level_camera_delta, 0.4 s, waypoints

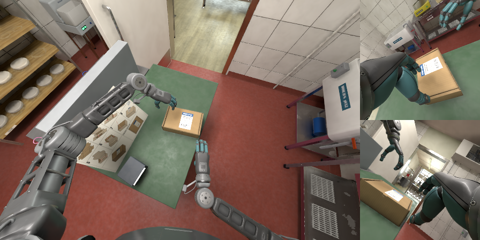R 94 649 121, 4 70 71, 4 -71 70, 70, tips 15 4 124, 21 89 125, 4 89 125, -13 89 122. L -83 609 351, 3 100 1, -100 3 6, 70, tips 15 -5 124, 21 -89 126, 4 -89 125, -13 -90 122. Base. Head 5 66. Camera 1663, 0 91 41, 100 0 0

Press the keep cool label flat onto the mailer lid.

done
